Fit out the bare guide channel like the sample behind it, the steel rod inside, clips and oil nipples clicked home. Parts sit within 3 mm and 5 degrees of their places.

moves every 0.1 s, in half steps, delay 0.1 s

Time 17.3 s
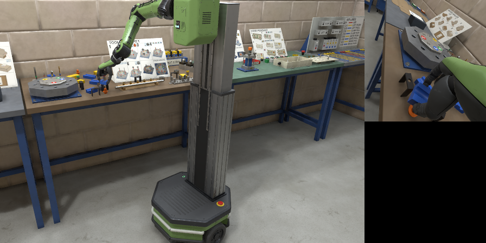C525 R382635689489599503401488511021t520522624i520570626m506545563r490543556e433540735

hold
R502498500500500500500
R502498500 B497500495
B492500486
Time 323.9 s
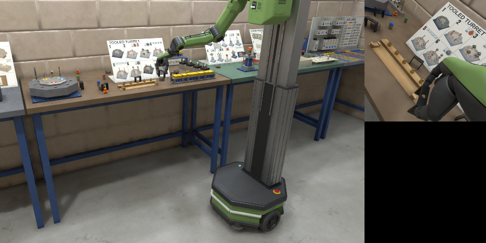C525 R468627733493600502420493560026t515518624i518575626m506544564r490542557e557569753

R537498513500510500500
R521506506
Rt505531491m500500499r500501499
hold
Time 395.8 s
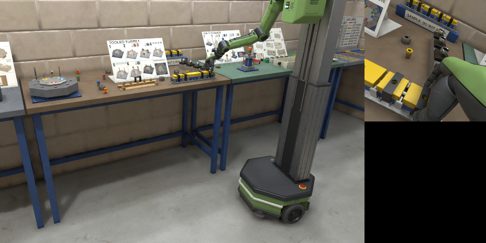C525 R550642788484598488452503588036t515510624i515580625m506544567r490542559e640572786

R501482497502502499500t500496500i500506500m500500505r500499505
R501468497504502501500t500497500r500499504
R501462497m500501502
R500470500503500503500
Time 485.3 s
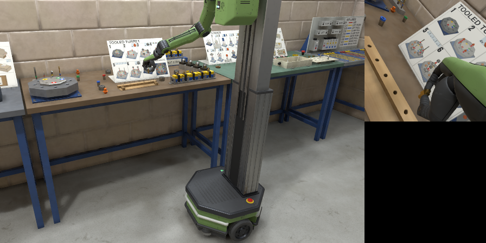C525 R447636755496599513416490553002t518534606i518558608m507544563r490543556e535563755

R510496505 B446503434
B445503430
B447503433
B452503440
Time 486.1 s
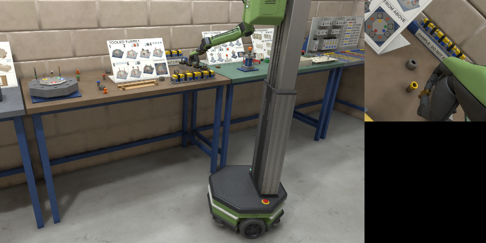C525 R525635800499599513438489577002t518534606i518558608m507544563r490543556e608563772

R488502497
hold
hold
hold
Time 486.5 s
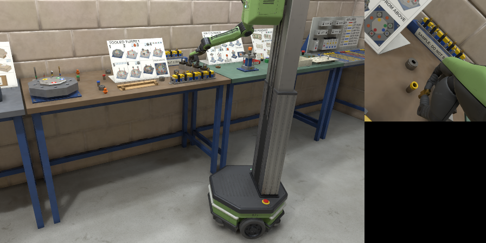C525 R523636800500599513438489577002t518534606i518558608m507544563r490543556e609563771

hold
hold
hold
hold
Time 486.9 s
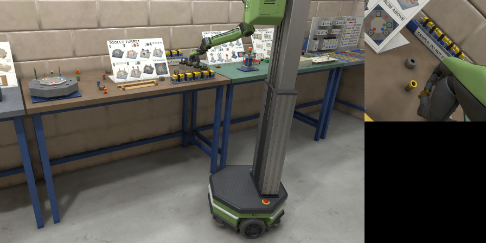C525 R524636800500599513438489577002t518534606i518558608m507544563r490543556e609563771

R500496500
R499478498504492499500
R495458493508482501500
R501444477512466499500
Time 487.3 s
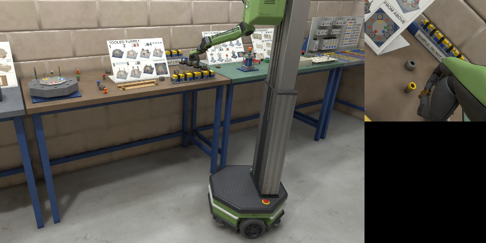C525 R523631800498599516433487573002t518534606i518558608m507544563r490543556e610560774

R510444456511454495500
R527466431503452493500t502518490i504483488m500501500r500501499
R542496418495456493500
R549532431488476494500
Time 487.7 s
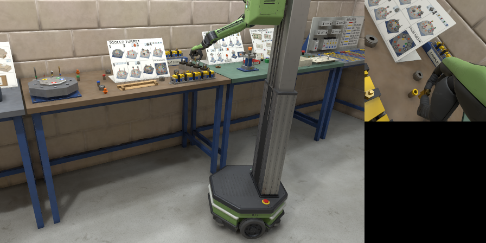C525 R527623789496598520414487550003t518534606i518558608m507545563r490543556e615549781

R547558452483498497500
R536560474483510500500
R522544489488512501500
R512524496494508499500
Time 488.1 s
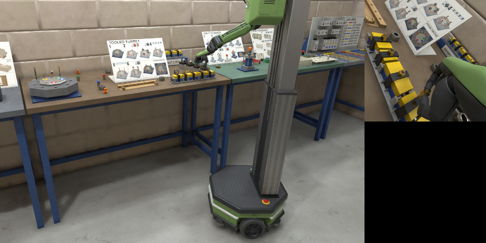C525 R535634780498600509413494548003t518534606i518558608m507545563r490543555e622552777

R504508499497504500500
hold
hold
hold
R500504500502500499500
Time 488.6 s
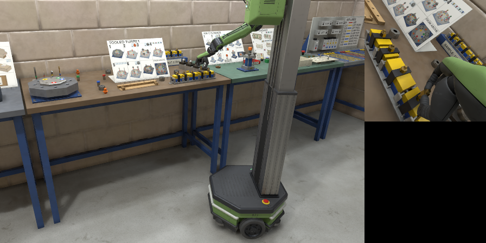C525 R536636780498600507414495551003t518534606i518558608m507545563r490543555e623554775

R500506503503500498500
R500508503503502498500
R500508503
R500508500500500500500
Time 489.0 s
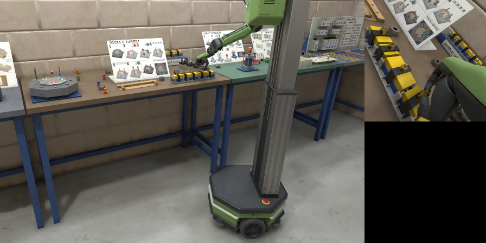C525 R536637781500600509414495552003t518534606i518558608m507545563r490543555e623556773

R500506500
R500508500
R500508500
R499510498
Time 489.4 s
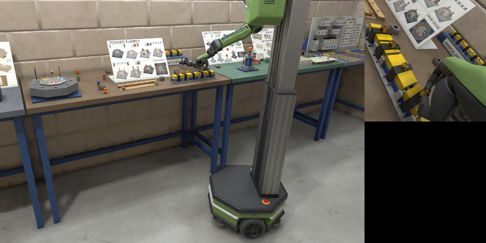C525 R536639781500600508414495551003t518534606i518558608m507545563r490543555e623557773

R500510500500500500500
R500510500
R502510499
hold
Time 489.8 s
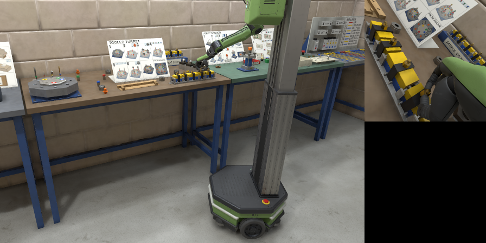C525 R536641781500600508414496551003t518534606i518558608m507545563r490543555e623559771

R500502500
hold
R499500498500500500500
Rt501514493i503486491
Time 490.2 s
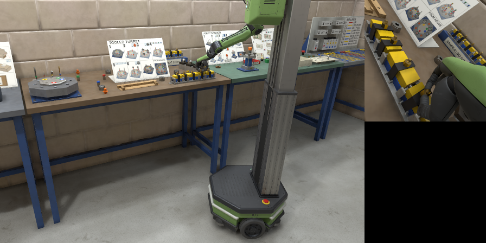C525 R536642781500600508414496551003t518534607i518558608m507545563r490543555e623560770

Rt500505498i501495497
Rt500499500i500501500
Rt500498500i499502500
Rt500496500i499503500
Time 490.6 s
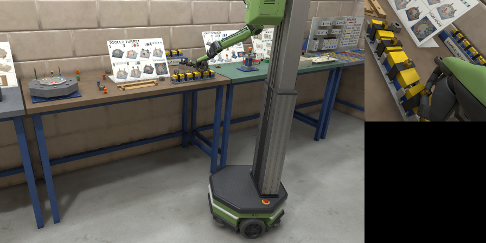C525 R536642781500600508414496551004t518533607i518559608m507545563r490543555e623560770

Rt500495501i499504500
Rt500496500i499505500m500499505r500498504
Rt500499500m500498507r500497506
R500498500m500498507r500498508
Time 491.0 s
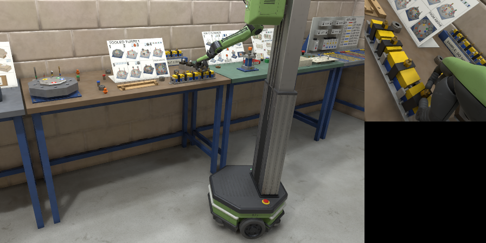C525 R536642781500600508414496551011t518528607i517564608m507544566r490542558e623560770

R502490499500502500500m500500506
R502480499500504500500t500501499i500499499m500500504r500500504
R505476497m500500503
R511478495500496500500t500501500
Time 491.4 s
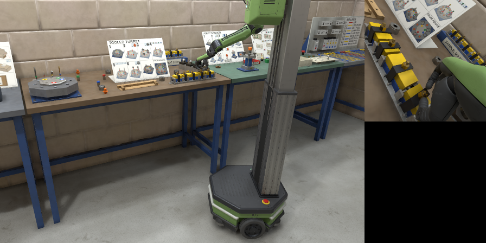C525 R536638780500600508415496553010t518529606i518565608m507543573r490541565e623557773

R515484494500488500500r500500501
R517492493500482500500
R511498495500486500500
R503502498
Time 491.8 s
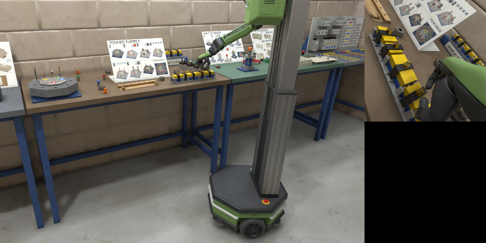C525 R539636779499600508410496544009t518529607i518564607m507543574r490541566e625551777

R502510499
R502514499
R500516500
R503520500i500501502
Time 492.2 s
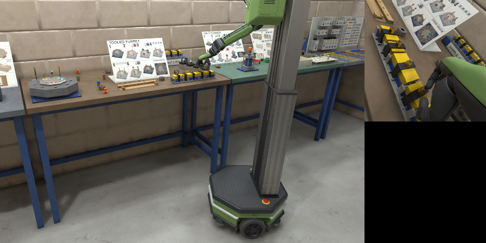C525 R539638779499600508410496544009t518529607i518564606m507543574r490541566e625553775

R503524500500498497500
R504528499500498497500i499502505
R506528498
R507528500i499503508
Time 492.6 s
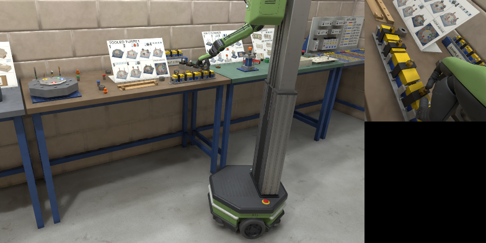C525 R538639779497600508410494543008t518530607i519563602m507543574r490541566e625554774

R508528501
Ri498504509
Ri498505510
Ri498506511
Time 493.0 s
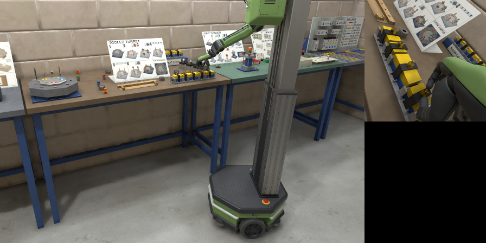C525 R537639779497600508409494542008t518530607i519562602m507543574r490541566e624555773

R512524504i498507511
R505516504500502497500
R499504506500500500500t499496500i497513511
R499488506i497514509
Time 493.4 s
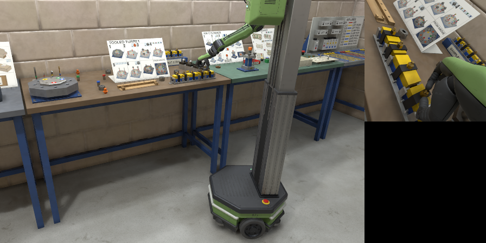C525 R537638779497600508410494542007t518529607i518561606m507543574r490541566e624555774

R501472504i497517508
R500448500i500503498
R502430499500500497500t499492501i500506496
R503426498t497484510i499512508
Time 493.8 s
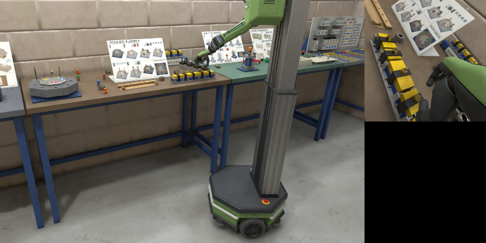C525 R537630780497600508409494542019t517525607i516575612m507543574r490541566e623547780

R503432498501502494500t498482515i499511512
R500444500503504493500t499487513
R499456498504506492500t501494506i501503503
R499470496505504494500
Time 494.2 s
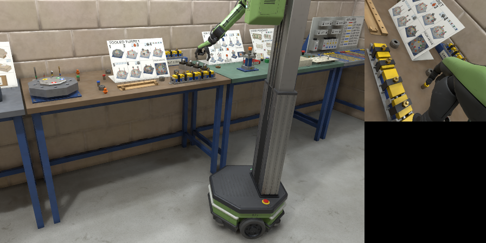C525 R537617779502600510410497544045t515505622i515587623m507543574r490541566e609524793

R501482494504502495500t500499501
R502490496t500499500
hold
hold
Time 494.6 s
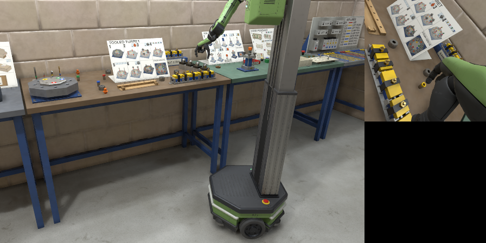C525 R537613778505599512411499545047t515504623i516590624m507543574r490541566e595511796

hold
hold
hold
R502500499
hold
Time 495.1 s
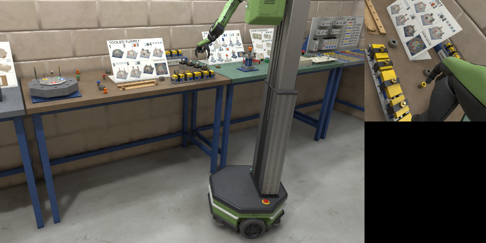C525 R537613779505599512411499545047t515504623i516590624m507543574r490541566e595511796

hold
R500500500
hold
hold
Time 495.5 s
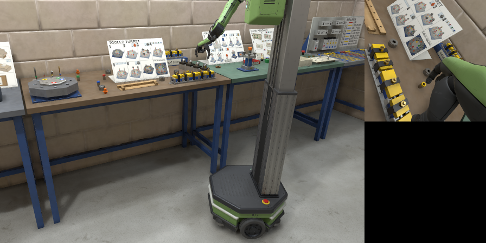C525 R537613779505599512411499545047t515504623i516590624m507543574r490541566e595511796

hold
hold
hold
hold
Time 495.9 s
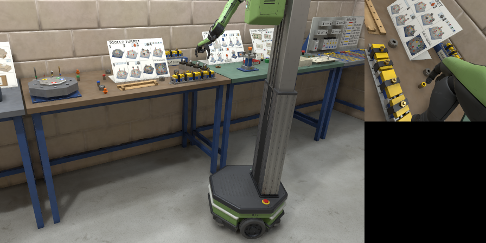C525 R537613779505599512411499545047t515504623i516590624m507543574r490541566e595511796

done
